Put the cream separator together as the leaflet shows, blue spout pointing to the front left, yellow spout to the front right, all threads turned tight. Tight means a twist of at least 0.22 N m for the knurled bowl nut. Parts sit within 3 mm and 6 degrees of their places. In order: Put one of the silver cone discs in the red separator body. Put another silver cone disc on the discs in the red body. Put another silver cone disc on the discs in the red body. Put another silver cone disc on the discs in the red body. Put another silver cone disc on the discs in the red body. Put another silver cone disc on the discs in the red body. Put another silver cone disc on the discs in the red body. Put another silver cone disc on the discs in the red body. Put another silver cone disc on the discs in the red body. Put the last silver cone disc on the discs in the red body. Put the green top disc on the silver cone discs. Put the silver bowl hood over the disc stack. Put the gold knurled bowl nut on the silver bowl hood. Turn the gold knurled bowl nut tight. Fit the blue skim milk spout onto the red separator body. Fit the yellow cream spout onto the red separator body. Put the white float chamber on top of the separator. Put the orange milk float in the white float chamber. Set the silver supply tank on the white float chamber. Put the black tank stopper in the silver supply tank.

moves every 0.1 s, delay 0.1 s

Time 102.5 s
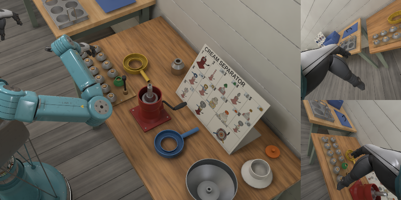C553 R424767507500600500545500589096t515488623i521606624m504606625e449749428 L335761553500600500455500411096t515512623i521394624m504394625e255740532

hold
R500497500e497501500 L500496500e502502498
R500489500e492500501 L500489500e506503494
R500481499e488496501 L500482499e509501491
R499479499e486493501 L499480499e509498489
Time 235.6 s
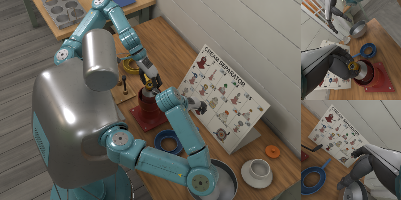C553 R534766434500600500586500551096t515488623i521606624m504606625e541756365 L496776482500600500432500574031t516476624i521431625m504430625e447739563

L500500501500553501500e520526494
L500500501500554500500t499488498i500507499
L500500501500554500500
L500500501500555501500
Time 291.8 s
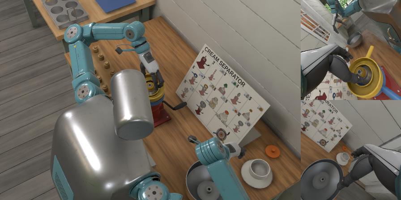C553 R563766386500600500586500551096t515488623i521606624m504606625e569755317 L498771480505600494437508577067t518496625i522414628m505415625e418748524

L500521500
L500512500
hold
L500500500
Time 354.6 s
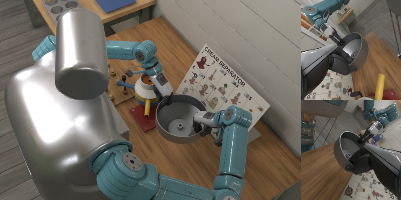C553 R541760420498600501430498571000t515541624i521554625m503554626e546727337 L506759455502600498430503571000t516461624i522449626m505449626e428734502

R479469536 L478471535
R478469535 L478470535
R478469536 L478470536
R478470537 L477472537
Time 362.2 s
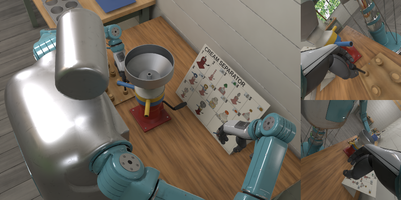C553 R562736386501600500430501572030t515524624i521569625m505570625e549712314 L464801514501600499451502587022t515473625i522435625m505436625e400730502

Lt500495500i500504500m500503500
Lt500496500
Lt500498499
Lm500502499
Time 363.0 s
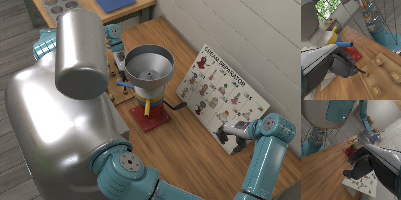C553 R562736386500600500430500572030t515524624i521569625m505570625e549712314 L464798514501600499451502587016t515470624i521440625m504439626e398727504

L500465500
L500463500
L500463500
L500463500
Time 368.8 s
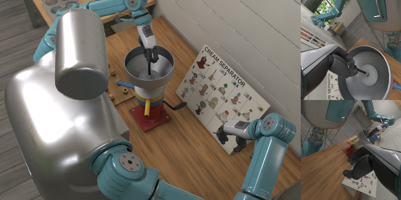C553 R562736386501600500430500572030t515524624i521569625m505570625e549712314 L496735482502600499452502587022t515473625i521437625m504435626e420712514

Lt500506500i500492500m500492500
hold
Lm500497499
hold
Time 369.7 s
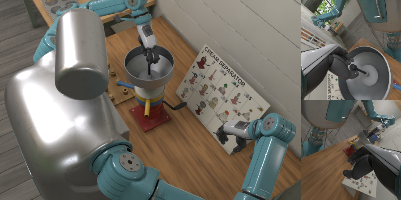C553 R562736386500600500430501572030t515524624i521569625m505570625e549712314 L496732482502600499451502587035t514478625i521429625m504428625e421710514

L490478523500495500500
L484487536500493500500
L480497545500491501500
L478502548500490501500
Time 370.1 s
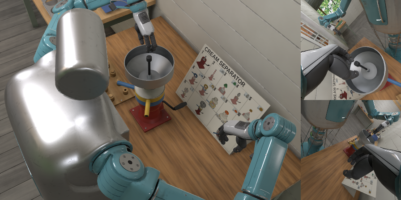C553 R562736386500600500430500572030t515524624i521569625m505570625e549712314 L489725496502600499443502582035t514478625i521429625m504428625e413705515

L478502549501490501500
L478502549501490501500
L478503549501489501500
L478503550500489501500
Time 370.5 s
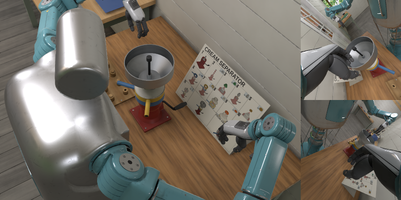C553 R562736386500600500430500572030t515524624i521569625m505570625e549712314 L480726517501600499431501572035t514478625i521429625m504428625e403701514

L478502550500490500500
L478502549501490500500
L479503548501490501500
L480502547501490501500
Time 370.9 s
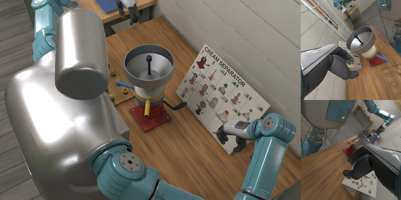C553 R562736386500600500430500572030t515524624i521569625m505570625e549712314 L472727535501600499422501563035t514478625i521429625m504428625e401699514

L481502544501491501500e509497503
L485502534501493501500
L490501524501495501500
L495501512501497501500
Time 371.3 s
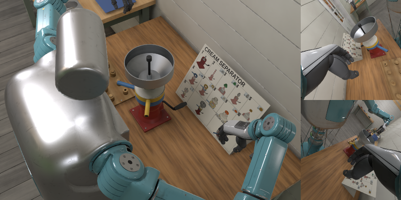C553 R562736386501600500430501572030t515524624i521569625m505570625e549713314 L464727552501600499415501553035t514478625i521429625m504428625e404698515

L499500504
hold
hold
hold
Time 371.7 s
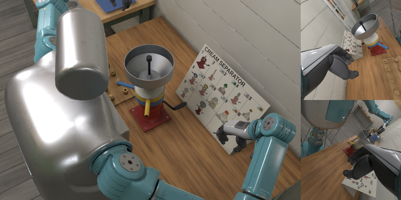C553 R562736386501600500430501572030t515524624i521569625m505570625e549713314 L464727554500600500414500551035t514478625i521429625m504428625e405698515

hold
hold
hold
hold
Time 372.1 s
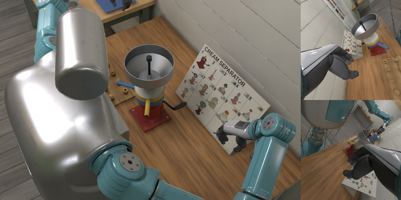C553 R562736386501600500430501572030t515524624i521569625m505570625e549713314 L464727554500600500414500551035t514478625i521429625m504428625e405698515

hold
hold
hold
hold
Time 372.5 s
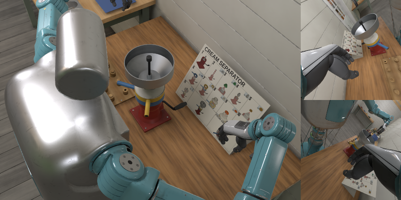C553 R562736386501600500430500572030t515524624i521569625m505570625e549713314 L464727554500600500414500551035t514478625i521429625m504428625e405698515

done
